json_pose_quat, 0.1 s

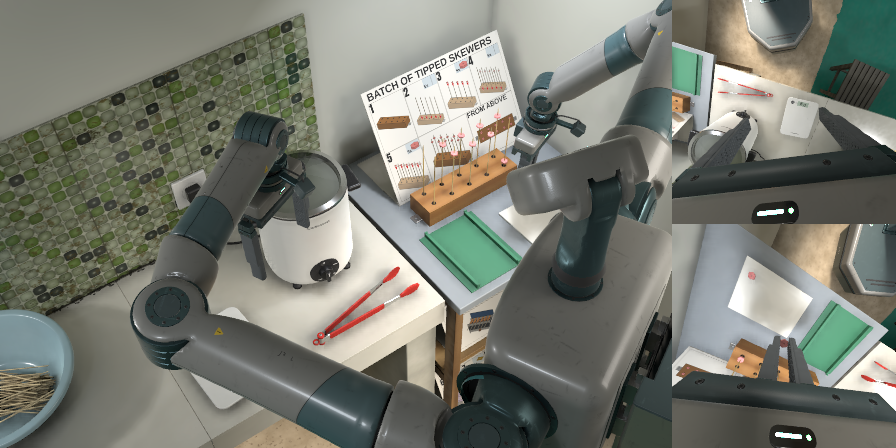R 360 -661 133, 11 3 -99, 6 100 4, 15. L 577 -38 411, 0 0 -100, 0 100 0, 128. Base. Camera -92 690 1518, 41 -54 -74, -85 -53 -8
{"right": {"position": [0.360, -0.661, 0.133], "rotation": [0.053, 0.031, 0.998, 0.017], "gripper": 0.015}, "left": {"position": [0.577, -0.038, 0.411], "rotation": [0.001, 0.000, -1.000, -0.001], "gripper": 0.128}, "base": [0.000, 0.000, 0.000]}

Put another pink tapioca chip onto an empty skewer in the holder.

{"right": {"position": [0.407, -0.646, 0.183], "rotation": [0.088, 0.074, 0.993, 0.032], "gripper": 0.010}}
